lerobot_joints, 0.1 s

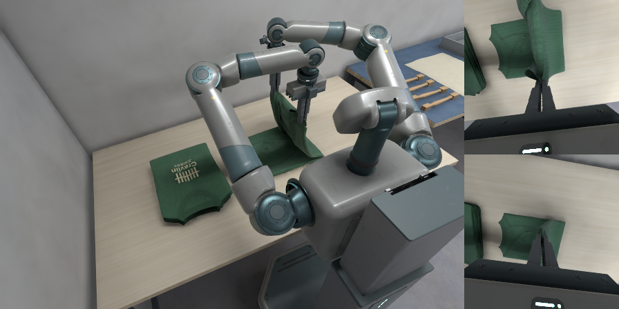R joints 117 19 -95 83 114 -96 -116, 620 -65 248, 0 0 -100, 0 -100 0, 5. L joints 118 9 -82 109 120 -92 103, 403 -64 248, 0 0 -100, 0 -100 0, 4. Torso joints 559. Base. Camera -253 423 897, 67 -20 -72, -37 -92 -9
{"right_j1.pos": 116.6, "right_j2.pos": 19.2, "right_j3.pos": -95.3, "right_j4.pos": 83.3, "right_j5.pos": 114.3, "right_j6.pos": -96.3, "right_j7.pos": -115.6, "right_grip.pos": 4, "left_j1.pos": 118.3, "left_j2.pos": 8.8, "left_j3.pos": -81.9, "left_j4.pos": 109.3, "left_j5.pos": 120.2, "left_j6.pos": -91.5, "left_j7.pos": 102.7, "left_grip.pos": 3, "t1.pos": 559.1, "forward.pos": 0.0, "left.pos": 0.0, "turn_left.pos": 0.0}

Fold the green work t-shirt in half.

{"right_j1.pos": 116.7, "right_j2.pos": 19.1, "right_j3.pos": -95.3, "right_j4.pos": 83.3, "right_j5.pos": 114.3, "right_j6.pos": -96.4, "right_j7.pos": -115.7, "right_grip.pos": 0, "left_j1.pos": 118.3, "left_j2.pos": 8.9, "left_j3.pos": -81.9, "left_j4.pos": 109.3, "left_j5.pos": 120.2, "left_j6.pos": -91.5, "left_j7.pos": 102.7, "left_grip.pos": 0, "t1.pos": 559.1, "forward.pos": 0.0, "left.pos": 0.0, "turn_left.pos": 0.0}
